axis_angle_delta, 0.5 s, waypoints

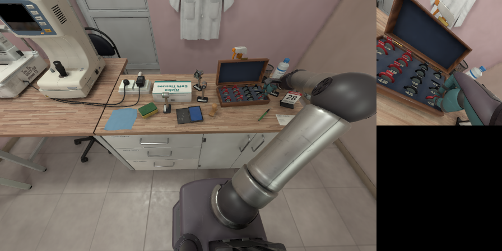R 605 -327 62, 9 0 -100, 99 -8 9, 0, tips 15 39 124, 17 52 126, 7 44 71, -10 40 63, -21 39 58. Base. Head -3 54. Camera 15 148 606, 58 -3 -81, -5 -100 0

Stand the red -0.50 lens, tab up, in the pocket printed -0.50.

position: 0.7 5.5 5.9; rotation: -0.82 -0.55 0.13 0.1; gripper: 0.0; thumb: 0.1 0.7 -0.2; index: 0.1 -0.7 -0.2; middle: 0.0 0.0 -0.5; ring: 0.0 0.1 -0.4; little: 0.1 0.1 -0.4
base: 0.0 0.0 0.0
